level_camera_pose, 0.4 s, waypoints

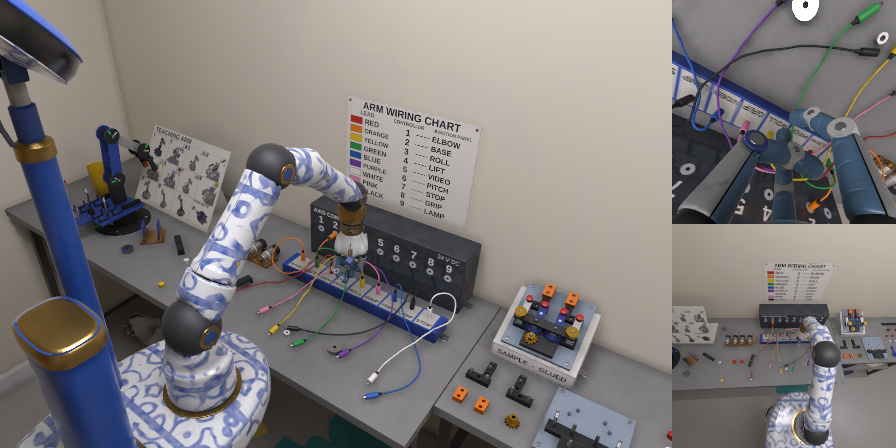R 47 890 1155, 0 100 -1, -82 1 57, 23, tips 0 28 102, 14 8 146, -13 7 147. Base. Camera 1841, 0 53 85, 100 -1 0
R512723539500600499418501557023t500500500i500500500m500500500 B500500500

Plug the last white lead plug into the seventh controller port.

R519727519492599486465510593023
